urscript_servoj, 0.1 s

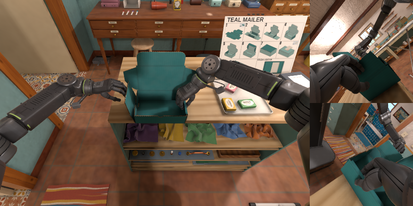R joints 76 37 -87 77 115 -71 -76, 524 -127 881, 1 -3 -100, -31 95 -3, 2, tips 15 31 104, 17 47 106, 4 44 105, -10 40 101, -23 41 92. L joints 51 45 -58 74 146 -65 -92, 537 137 926, 3 -68 -73, -4 73 -68, 28, tips 13 -18 104, 18 -60 105, 3 -59 105, -10 -61 102, -23 -62 92. Torso joints 709. Base. Head 0 50. Camera 130 1 1375, 64 0 -77, 0 -100 0
servoj([1.3228, 0.6544, -1.5176, 1.3470, 2.0040, -1.2351, -1.3336]) # right
rq_move(248) # right
set_thumb([0.015, 0.031, 0.104]) # right
set_index([0.017, 0.047, 0.106]) # right
set_middle([0.004, 0.044, 0.105]) # right
set_ring([-0.010, 0.040, 0.101]) # right
set_little([-0.023, 0.041, 0.092]) # right
servoj([0.8814, 0.7914, -1.0111, 1.2852, 2.5428, -1.1276, -1.6029]) # left
rq_move(165) # left
set_thumb([0.013, -0.018, 0.104]) # left
set_index([0.018, -0.060, 0.105]) # left
set_middle([0.003, -0.059, 0.105]) # left
set_ring([-0.010, -0.061, 0.102]) # left
set_little([-0.023, -0.062, 0.092]) # left
set_torso([0.709])
set_base([0.000, 0.000, 0.0000])
set_head([-0.0014, 0.8725])

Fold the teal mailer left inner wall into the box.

servoj([1.3176, 0.6511, -1.5207, 1.3418, 2.0017, -1.2337, -1.3390]) # right
rq_move(255) # right
set_thumb([0.013, 0.072, 0.076]) # right
set_index([0.015, 0.017, 0.087]) # right
set_middle([0.005, 0.031, 0.097]) # right
set_ring([-0.010, 0.039, 0.101]) # right
servoj([0.8846, 0.7399, -1.0134, 1.2834, 2.5278, -1.1109, -1.5932]) # left
rq_move(164) # left
set_middle([0.003, -0.060, 0.105]) # left
set_base([0.000, 0.000, -0.0002])
